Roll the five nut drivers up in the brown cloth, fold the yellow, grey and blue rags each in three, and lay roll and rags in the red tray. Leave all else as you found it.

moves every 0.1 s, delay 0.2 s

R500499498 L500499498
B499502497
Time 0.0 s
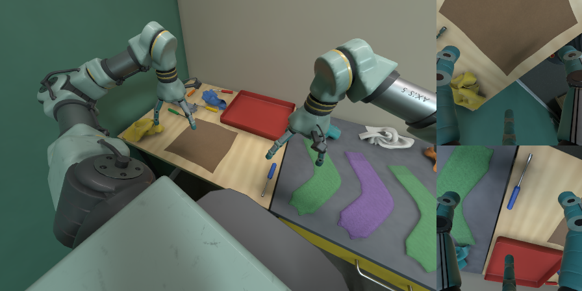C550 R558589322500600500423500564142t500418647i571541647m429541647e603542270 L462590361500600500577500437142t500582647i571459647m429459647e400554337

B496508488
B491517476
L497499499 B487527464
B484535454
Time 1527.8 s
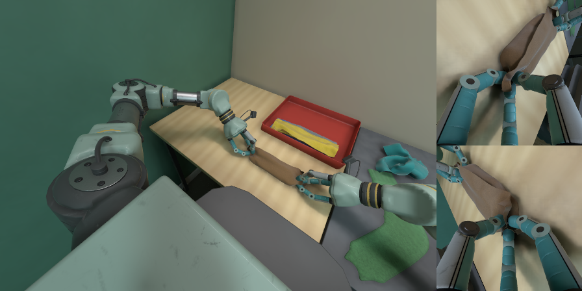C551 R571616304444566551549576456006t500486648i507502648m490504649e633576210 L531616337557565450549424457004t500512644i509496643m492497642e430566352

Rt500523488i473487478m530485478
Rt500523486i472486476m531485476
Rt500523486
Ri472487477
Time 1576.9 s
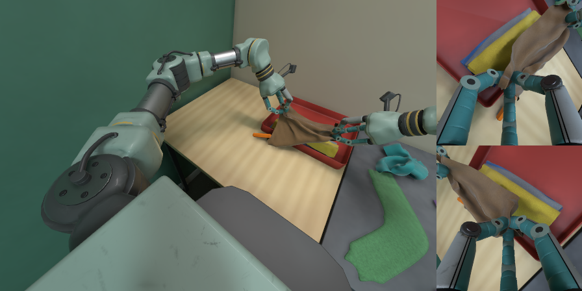C550 R601587337469576556568560457000t500491646i506501647m491503648e625550233 L563587369559577474548441435004t500511644i509496643m492496643e462547358

R512499511501501497500 L512498511504499499500
R512499511501501497500 L511499511
R511499511501500496500 L511499511503499499500
R511499512502500496500 L512499511503499499500
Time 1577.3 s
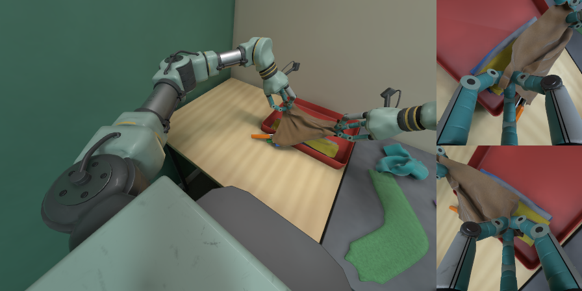C550 R605587342472576558570558458000t500491646i506501647m491503648e623549237 L567587374560577477548443433004t500511644i509496643m492496643e467547358

R512498511502501497500 L512499512504499499500
R512498511502501497500 L512499511504500499500
R511498511502501497500 L512499511504500499500
R511499512 L512499510504500499500
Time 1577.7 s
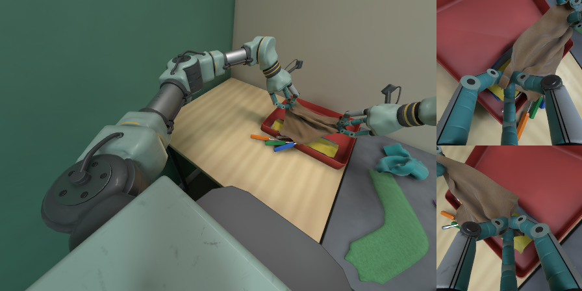C550 R610587346475577559572555458000t500491646i506501647m491503648e621549241 L572587379561577480548444432004t500511644i509496643m492496643e473547357

R511499512501501497500 L511498511503499499500
R511499511501501497500 L511498511503499499500
R511498511502501496500 L511498511503499498500
R511498510502500496500 L512499510504499498500
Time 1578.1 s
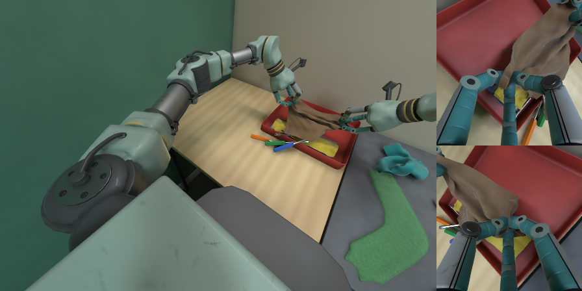C550 R614587351478576561573554459000t500491646i506501647m491503648e619548245 L576587383562577484547447430004t500511644i509496643m492496643e479546356

R511499510 L511499510
R510500509501500497500 L510500509503500499500
R509502509501501497500 L509501508503500499500
R507503507 L507504506
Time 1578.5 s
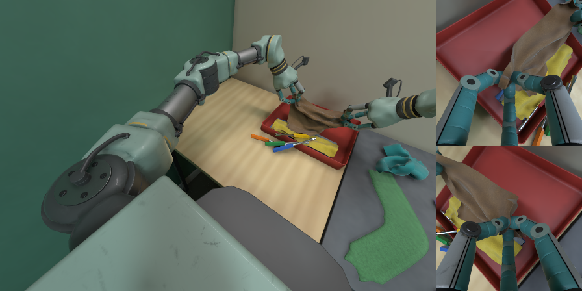C550 R618587355481576562576551459000t500491646i506501647m491503648e616548249 L580587388563576487547449428003t500511644i509496643m492496643e485546354

R505506505501501498500 L505507504502499500500
R503508503 L503509502
R501510501 L502510500
R500510499 L500510499
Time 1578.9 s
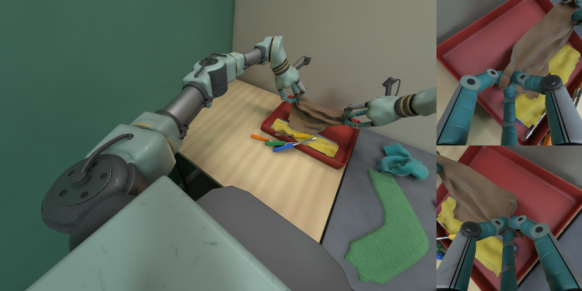C550 R622589359484576563577550459000t500491646i506501647m491503648e613548253 L584589391564576489547450427003t500511644i509496643m492496643e491547352

R499510499 L499509498
R499509498 L499508498
R499507498 L499507497
R499506498 L499507497
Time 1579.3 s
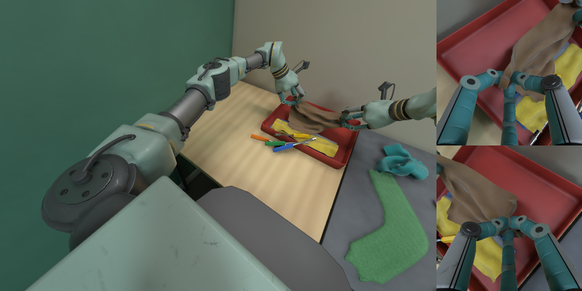C550 R622593359485576563577549459000t500491646i506501647m491503648e612551253 L584593392564576490547451427003t500511644i509496643m492496643e493549351

R499506498 L499506497
R499505498 L498505498
R499504498 L498503497
R499502498 L498502497
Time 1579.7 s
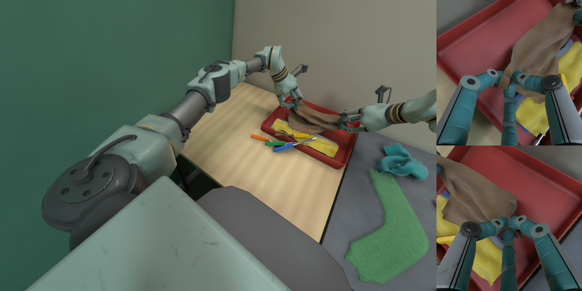C550 R622596359485576563577549459000t500491646i506501647m491503648e612553254 L585596392564576490547451427003t500511644i509496643m492496643e493551351

R499501498
hold
hold
hold
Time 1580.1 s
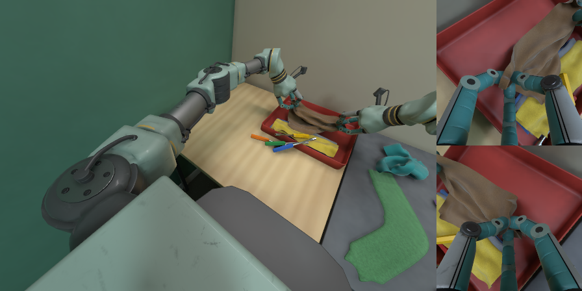C550 R622598359485576563577549459000t500491646i506501647m491503648e612554253 L584598392564576490547451427003t500511644i509496643m492496643e493552351

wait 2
R498498498 L498498496
L497498496
L497498496
hold
R499498497
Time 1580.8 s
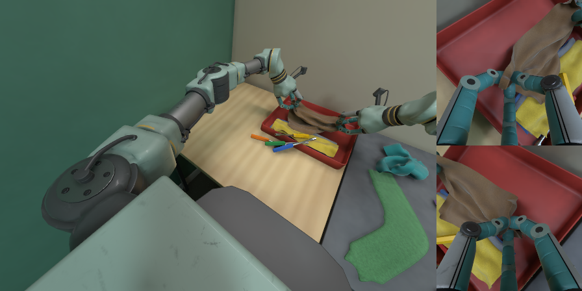C550 R622598359485576563577549459000t500491646i506501647m491503648e612554253 L584598392564576490547451427003t500511644i509496643m492496643e492552351

hold
R499498498
hold
hold
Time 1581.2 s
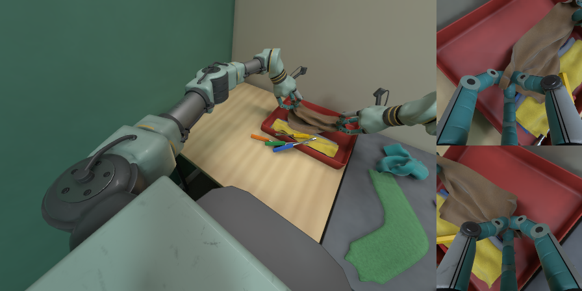C550 R622598359485576563577549459000t500491646i506501647m491503648e612554253 L584598391564576490547451427003t500511644i509496643m492496643e492552351

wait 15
R499496498 L499496497
R498493497 L498493497
R498490497 L498490497
R498488497 L497488497
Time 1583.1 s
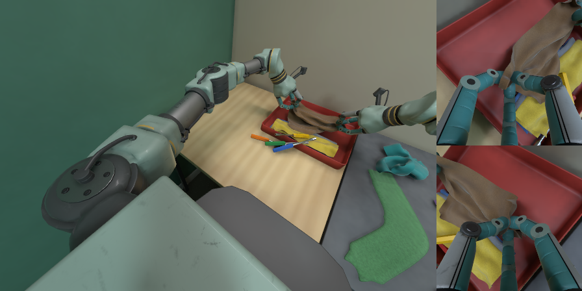C550 R622597359485576563577549459000t500491646i506501647m491503648e612553253 L584598391564576490547451427003t500511644i509496643m492496643e492552351

R498485497 L498485497
R498483497 L498483497
R499482497 L498482497
R499482497 L498482496
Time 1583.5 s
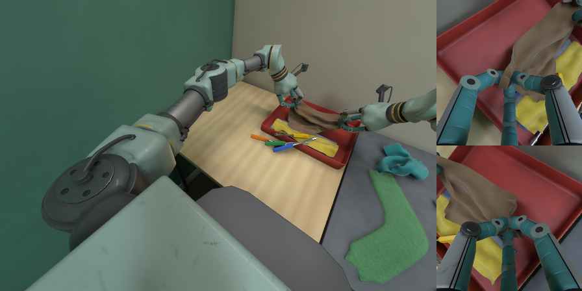C550 R622594359485576563577549459000t500491646i506501647m491503648e613551253 L584594391564576490547451427003t500511644i509496643m492496643e491550352

R498483497 L498482496
R497483497 L498482496
R497482496500499500500 L497483496
R497482496 L497482495
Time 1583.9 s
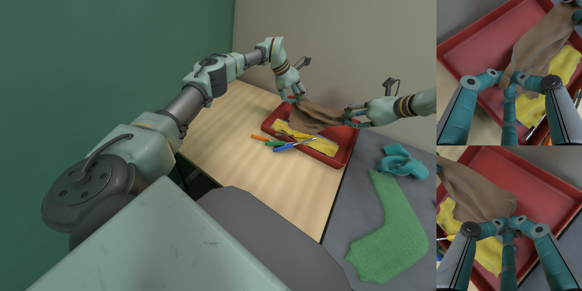C550 R622588358485576563577549459000t500491646i506501647m491503648e613548252 L584588391564576490547451427003t500511644i509496643m492496643e491546352

R497482495 L496483494
R497482495499500501500 L496483494499500501500
R496482493 L495482493
R496481492498499501500 L496479492499499501500
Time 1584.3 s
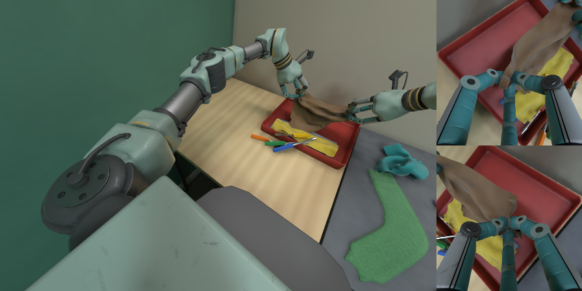C550 R621582358484576563577549460000t500491646i506501647m491503648e614544252 L583582390564576490547451427003t500511644i509496643m492496643e489543352

R495479489498498501500 L494479490499499502500
R494477487498498501500 L493477488498499502500
R493476485497498502500 L491475486498499503500
R492475484497498502500 L491475484498498503500
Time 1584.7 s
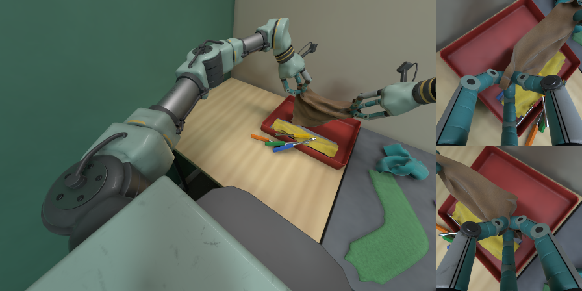C550 R620576356482577561577550459000t500491646i506501647m491503648e614540251 L582576388563577489549450428003t500511644i509496643m492496643e487539353

R491476482496498502500 L489476482497498503500
R489479479496499503500 L488480480497499504500
R487485475495499503500 L486485476496499504500
R486490472495499504500 L486489473496499505500
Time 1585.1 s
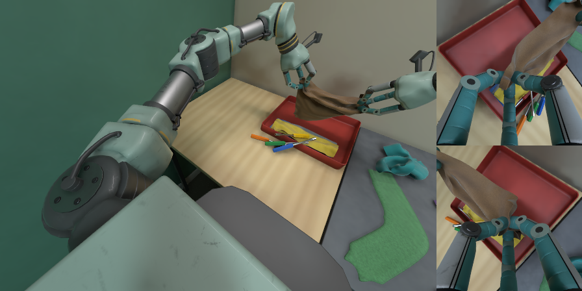C550 R617568350479579558577550459000t500491646i506501647m491503648e615535248 L579568383560579488552450430003t500511644i509496643m492496643e483534353

R486494471495499503500 L485494471495500505500
R486496470494500504500 L485496470495500505500
R485498470494500504500 L485498470495500504500
R485499470494500504500 L484499470495500504500
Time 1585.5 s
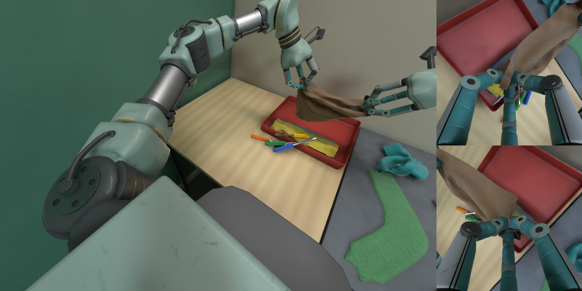C550 R613564341476581553575551457000t500491646i506501647m491503648e619531241 L574564374556582485555450433004t500511644i509496643m492496643e478530354

R485499470495500503500 L484499471496500505500
R485499470495500503500 L484498471496500505500
R486498470495500504500 L485498470496500505500
R486498470494500504500 L485499470495500505500
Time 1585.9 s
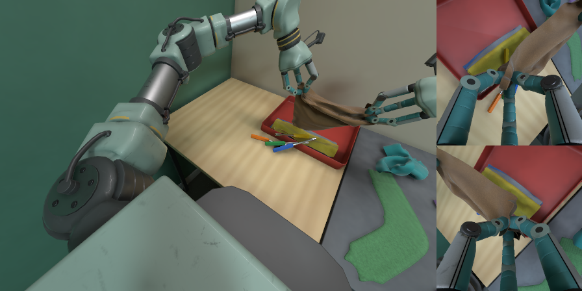C550 R608563331472584547573551453000t500491646i506501647m491503648e622530234 L568564364551583480558449437004t500511644i509496643m492496643e471529355

R486498470494500504500 L485499471495500505500
R485499471494500504500 L485499472495500504500
R486499472495500504500 L486498473496500504500
R487499474495500503500 L487498474496501504500
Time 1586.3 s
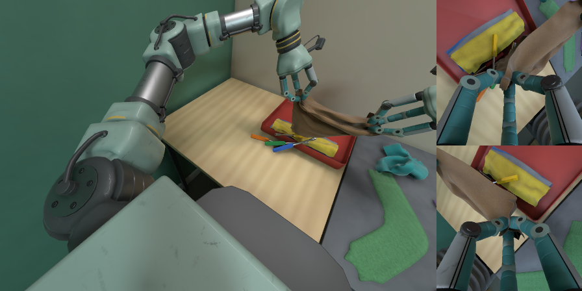C550 R603563320469585542570551450000t500491646i506501647m491503648e625530227 L563564354546585476562450439004t500511644i509496643m492496643e467528356

R489499477496499503500 L488498477496501504500e497496499
R489499479496499503500 L489499479496500503500
R491499482497500502500 L490499483497500503500
R492498484497500502500 L492499484498500503500
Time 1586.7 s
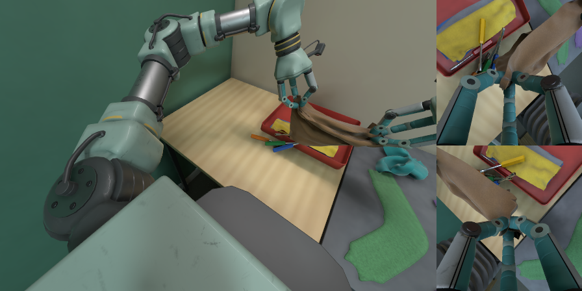C550 R598563311465586537568550447000t500491646i505501647m491504648e627530221 L558563344542586472564450442003t500511644i509496643m492496643e465528356

R493498487 L493499487498500502500
R494498488498500502500 L494499488498500502500
R495499491498500501500 L495499491
R496499493 L496499493
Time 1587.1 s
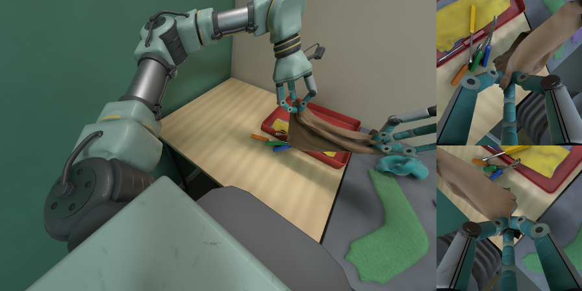C550 R595563305462586534567550445000t500491646i505501647m491504648e628530218 L555563339539587469566450443003t500511644i509496643m492496643e463526356

hold
hold
hold
hold
